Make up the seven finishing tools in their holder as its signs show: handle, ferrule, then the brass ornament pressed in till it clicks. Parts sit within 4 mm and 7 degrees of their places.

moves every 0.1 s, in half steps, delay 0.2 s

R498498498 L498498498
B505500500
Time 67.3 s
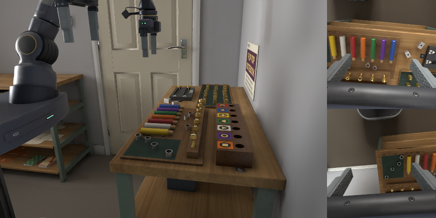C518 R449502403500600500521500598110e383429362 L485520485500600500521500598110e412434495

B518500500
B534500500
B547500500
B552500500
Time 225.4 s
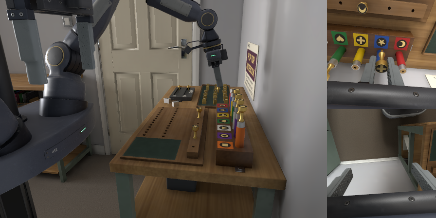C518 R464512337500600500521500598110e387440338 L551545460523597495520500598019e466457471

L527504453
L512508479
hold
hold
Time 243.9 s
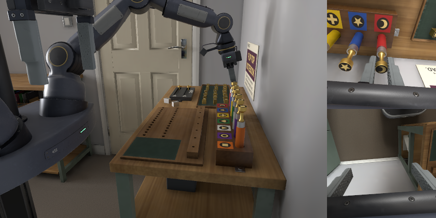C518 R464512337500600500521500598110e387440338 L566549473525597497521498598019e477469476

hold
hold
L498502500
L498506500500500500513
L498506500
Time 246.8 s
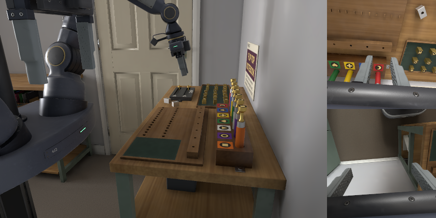C518 R464512337500600500521500598110e387440338 L519539483524597497521498598032e437443487

hold
hold
hold
hold
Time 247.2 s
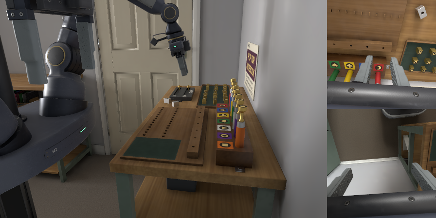C518 R464512337500600500521500598110e387440338 L519539483524597497521498598032e437443487

done
